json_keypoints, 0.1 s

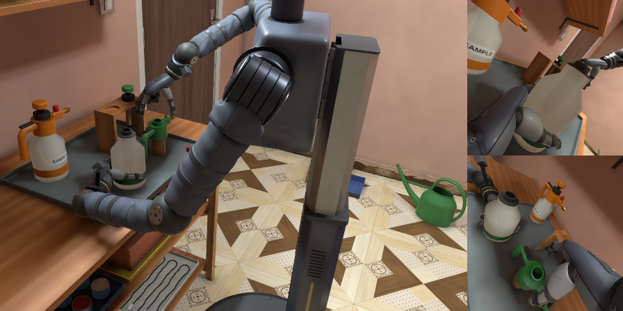R 465 -259 977, 0 0 -100, 89 46 0, 89, tips 15 -6 124, 24 99 126, 6 99 125, -10 40 66, -21 39 60. L 471 -61 877, -55 -81 -21, -80 58 -14, 95, tips 15 4 125, 21 -111 119, 4 -102 126, -12 -102 122, -28 -105 101. Base. Camera -32 962 1558, 16 -86 -49, -97 -21 6
{"right": {"points": [464.8, -258.8, 1096.6, 416.0, -283.9, 976.7, 513.2, -233.7, 976.6], "thumb": [14.9, -5.6, 124.1], "index": [23.8, 98.7, 125.8], "middle": [6.1, 98.9, 125.4], "ring": [-9.8, 39.8, 65.9], "little": [-21.4, 39.0, 59.8]}, "left": {"points": [536.8, 36.3, 901.8, 424.6, -27.0, 868.2, 516.8, -94.2, 884.8], "thumb": [14.9, 3.8, 125.1], "index": [20.9, -111.1, 119.3], "middle": [4.5, -101.9, 126.0], "ring": [-12.2, -101.9, 122.2], "little": [-28.1, -104.9, 101.2]}, "base": [0.0, 0.0, 0.000]}

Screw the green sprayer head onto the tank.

{"right": {"points": [465.0, -259.0, 1093.5, 418.8, -282.7, 973.5, 510.7, -235.2, 973.4], "thumb": [14.9, 0.4, 124.1], "index": [23.8, 94.7, 125.8], "middle": [6.1, 93.9, 125.4], "ring": [-9.8, 39.6, 65.9], "little": [-21.2, 39.0, 59.9]}, "left": {"points": [536.7, 36.3, 900.2, 430.6, -31.3, 867.3, 510.7, -89.8, 881.8], "thumb": [11.7, -30.2, 126.1], "index": [20.9, -101.1, 122.3], "middle": [4.6, -78.3, 124.9], "ring": [-13.2, -96.9, 123.2], "little": [-28.0, -105.0, 101.2]}, "base": [0.1, 0.0, 0.000]}
